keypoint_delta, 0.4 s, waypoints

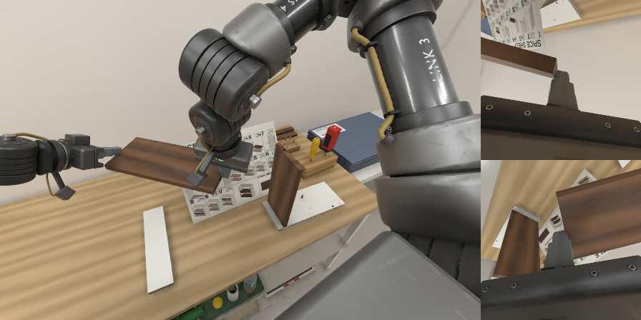R -36 354 348, -2 94 33, -96 -11 25, 0. L -344 353 430, 35 53 77, -93 7 37, 0. Base. Head -31 42. Camera 699, 0 67 74, 100 0 0

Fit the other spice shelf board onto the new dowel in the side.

R497498499499501500490499501 L503499499506498498506498498 B502500449 E495500
